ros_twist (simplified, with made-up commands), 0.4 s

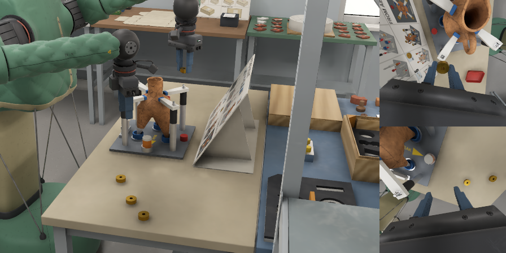R 617 -370 177, 0 0 -100, 68 -73 0, 54. L 713 -95 245, 0 0 -100, -95 33 0, 28. Camera 1191 -1593 752, -26 87 -42, 95 30 3

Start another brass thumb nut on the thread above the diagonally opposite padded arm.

right_twist: {linear: {x: 0.044, y: -0.157, z: -0.152}, angular: {x: 0.01, y: 0.01, z: 0.87}}
right_gripper: {position: 0.054}
left_twist: {linear: {x: 0.002, y: -0.002, z: -0.024}, angular: {x: 0.00, y: 0.00, z: 0.00}}
left_gripper: {position: 0.000}
